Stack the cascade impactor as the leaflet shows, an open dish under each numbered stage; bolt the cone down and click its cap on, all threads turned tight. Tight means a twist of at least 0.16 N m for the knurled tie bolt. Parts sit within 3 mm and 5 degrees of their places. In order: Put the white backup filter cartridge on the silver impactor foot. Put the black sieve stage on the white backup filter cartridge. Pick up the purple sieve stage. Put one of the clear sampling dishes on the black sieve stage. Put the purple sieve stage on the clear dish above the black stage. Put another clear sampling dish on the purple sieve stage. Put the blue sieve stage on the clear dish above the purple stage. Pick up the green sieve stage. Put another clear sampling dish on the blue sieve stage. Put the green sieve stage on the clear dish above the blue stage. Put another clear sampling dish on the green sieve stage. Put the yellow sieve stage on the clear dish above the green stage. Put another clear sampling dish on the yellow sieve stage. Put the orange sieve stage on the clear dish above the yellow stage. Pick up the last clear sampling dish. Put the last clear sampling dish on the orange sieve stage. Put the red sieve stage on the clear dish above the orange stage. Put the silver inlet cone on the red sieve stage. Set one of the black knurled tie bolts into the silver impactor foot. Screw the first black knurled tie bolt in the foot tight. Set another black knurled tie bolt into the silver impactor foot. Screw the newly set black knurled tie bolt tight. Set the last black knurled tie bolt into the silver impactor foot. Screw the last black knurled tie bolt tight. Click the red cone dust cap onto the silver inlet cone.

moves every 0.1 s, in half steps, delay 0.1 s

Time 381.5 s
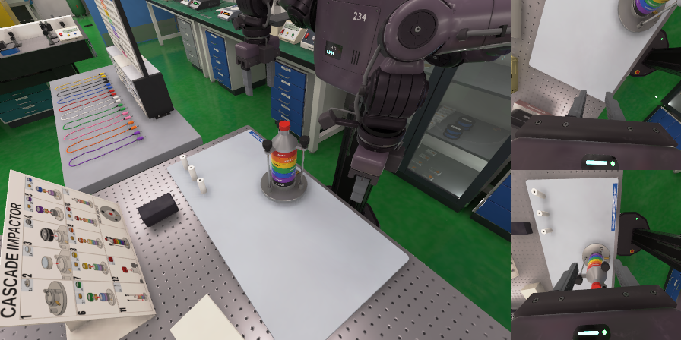C544 R497582418500600499578501562067e485496492 L547600333500600500552500585035e619519325

R483496527e499506522
R492498515e500502508
R499500506
hold
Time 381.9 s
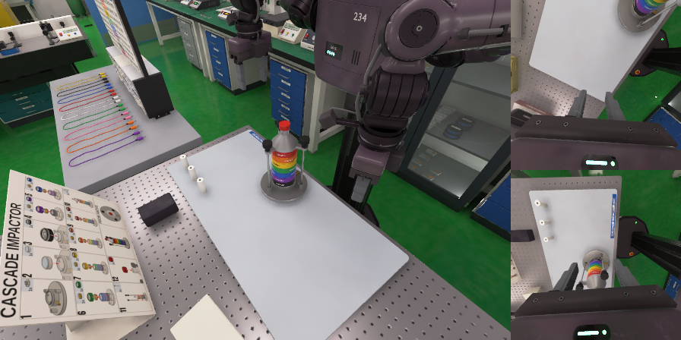C544 R493581424500600499578501562067e485497499 L547600333500600500552500585035e619519325

hold
hold
hold
hold
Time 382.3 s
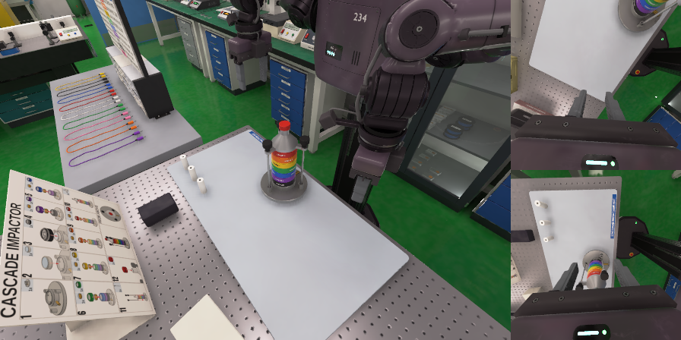C544 R493581424499600500578501562067e485497499 L547600333500600500552500585035e619519325

hold
hold
hold
hold
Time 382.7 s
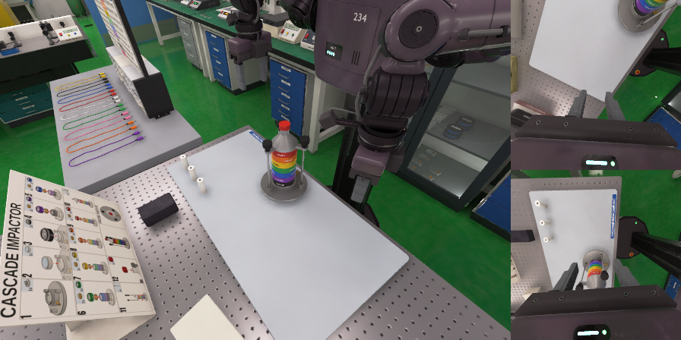C544 R493581424499600500578501562067e485497499 L547600333500600500552500585035e619519325

hold
hold
hold
hold
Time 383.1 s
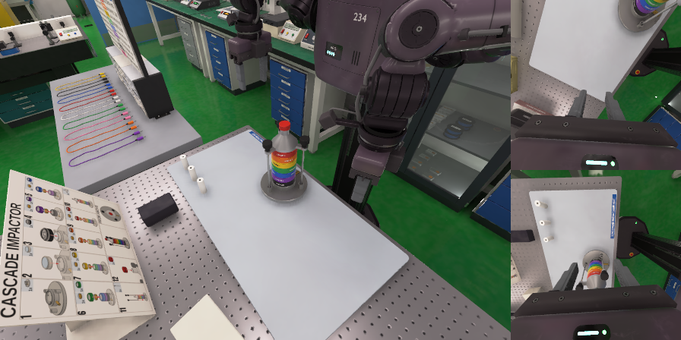C544 R493581424499600500578501562067e485497499 L547600333500600500552500585035e619519325

done
